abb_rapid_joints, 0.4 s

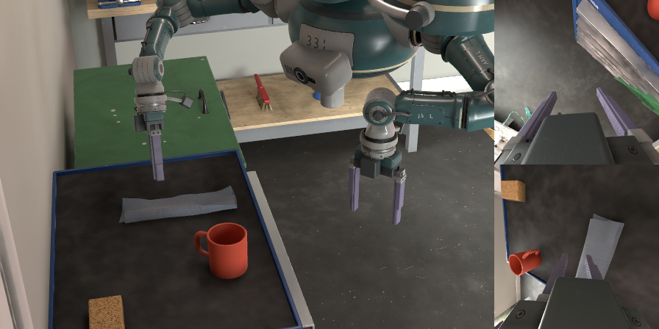R joints 40 77 -59 104 84 -50 62, 352 -288 105, 32 29 -90, -57 -70 -43, 34. L joints 63 57 -80 128 71 -89 70, 255 186 120, 0 0 -100, 0 -100 0, 80. Torso joints 767. Camera 1491 765 1036, -70 -50 -51, -56 83 -3
T_ROB_R: MoveAbsJ [39.5,76.6,-59.3,104.1,83.9,-50.0,62.4], vmax, fine, tool0;
T_ROB_R: g_MoveTo 33.5;
T_ROB_L: MoveAbsJ [63.1,56.9,-80.4,128.3,70.6,-88.7,70.4], vmax, fine, tool0;
T_ROB_L: g_MoveTo 80.0;
Set_torso [766.8];

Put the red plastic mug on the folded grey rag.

T_ROB_R: MoveAbsJ [54.1,51.3,-61.9,101.9,67.8,-80.4,87.4], vmax, fine, tool0;
